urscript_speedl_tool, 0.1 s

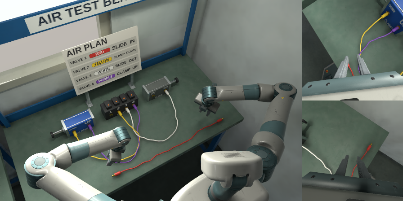R 380 1267 808, 15 97 22, 82 0 -57, 33. L -143 1266 504, -27 96 -3, -10 0 100, 34. Base. Camera 2235, 4 82 57, 100 -5 0

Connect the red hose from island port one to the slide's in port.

speedl(in_tool([0.131, 0.163, 0.084, -0.19, -0.01, 0.65]), a=5) # right
rq_move(189) # right
speedl(in_tool([-0.093, -0.088, 0.029, 0.18, -0.01, -0.65]), a=5) # left
rq_move(188) # left
set_base([0.000, 0.000, 0.00])
